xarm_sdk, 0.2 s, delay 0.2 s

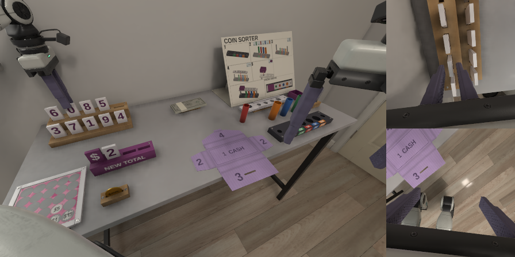R 425 -118 186, 0 0 -100, 0 -100 0, 128. L 392 635 112, 0 0 -100, -67 -74 0, 25. Base. Camera 147 35 394, 69 31 -65, 41 -91 0
right.set_servo_cartesian([425.0, -117.8, 186.2, -180.0, 0.0, 0.0])
right.set_gripper_position(850)
left.set_servo_cartesian([391.9, 634.9, 111.9, -180.0, 0.1, -41.9])
left.set_gripper_position(165)
base.move(0.0, 0.0, 0.0)

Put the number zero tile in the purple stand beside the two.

right.set_servo_cartesian([424.9, -117.8, 186.2, -180.0, 0.0, 0.0])
left.set_servo_cartesian([392.1, 635.2, 95.8, -180.0, 0.1, -41.9])
